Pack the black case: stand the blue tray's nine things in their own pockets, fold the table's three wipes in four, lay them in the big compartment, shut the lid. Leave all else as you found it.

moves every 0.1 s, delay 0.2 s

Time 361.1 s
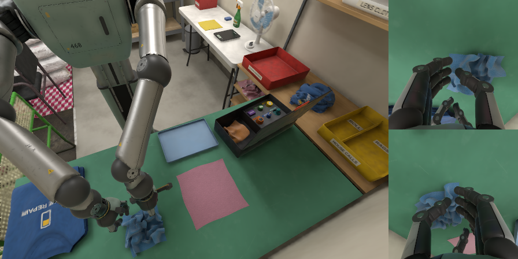C553 R429688288505600503494497600006t500487645i523511647m500511647r477511646e373582328 L458688300494600500536502407006t500513645i523489647m500489647r477489647e471579367

hold
hold
R500503502 L501503502
R500507502499500500500 L501506502
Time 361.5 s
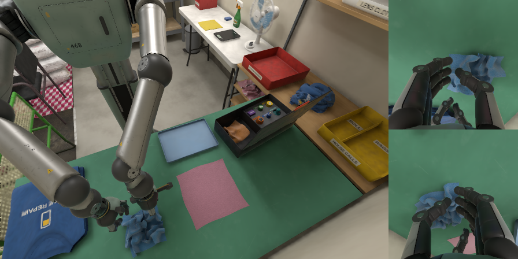C553 R429688289505600503494497600006t500487645i523511647m500511647r477511646e373582328 L458687300494600500536502407006t500513645i523489647m500489647r477489647e472579367

R500510503498500500500 L500510501
R500512503498500500500 L500512500
R500513502498500500500 L500513501
R500513503498500500500 L501513500e474525506
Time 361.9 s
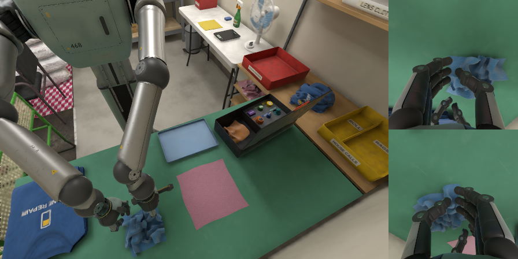C553 R429691289505600501494499600006t500487645i523511647m500511647r477511646e373584328 L458691299494600501536503407006t500513645i523489647m500489647r477489647e469582367

R500514503 L501513501e473526507
R499513502499500500500 L499511502e481521507
R499510502 L500509503e489515505
R500506501 L500506504e495509503
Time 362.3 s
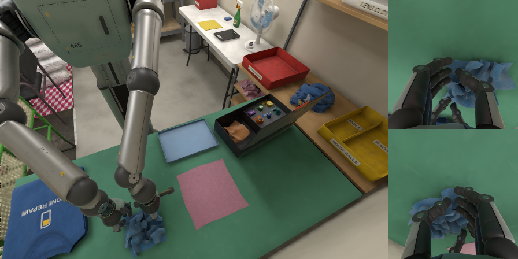C553 R429699289505600499494501600006t500487645i523511647m500511647r477511646e375589331 L459699298494600501536503407006t500513645i523489647m500489647r477489647e459593369

Le498504501
hold
hold
R499499502
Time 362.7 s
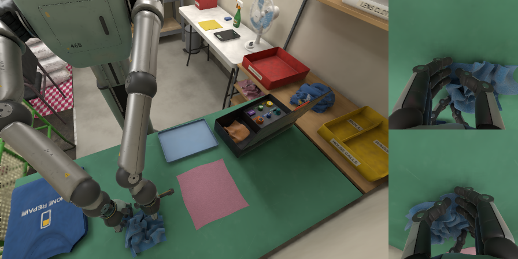C553 R429701289505600499494501600006t500487645i523511647m500511647r477511646e377590332 L459701298494600501536503407006t500513645i523489647m500489647r477489647e458595370

hold
hold
hold
L501498504
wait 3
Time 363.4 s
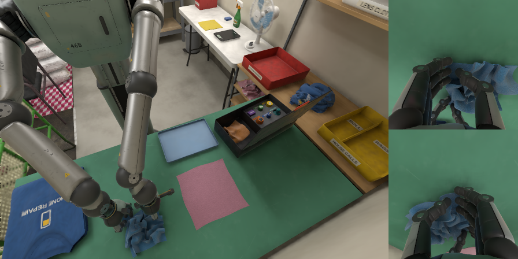C553 R429701289505600499494501600006t500487645i523511647m500511647r477511646e376590331 L459701299494600501536503407006t500513645i523489647m500489647r477489647e458595370

hold
R500500502 L500499504
R500501502 L500500504
L500500504
R499501502 L500501504
hold
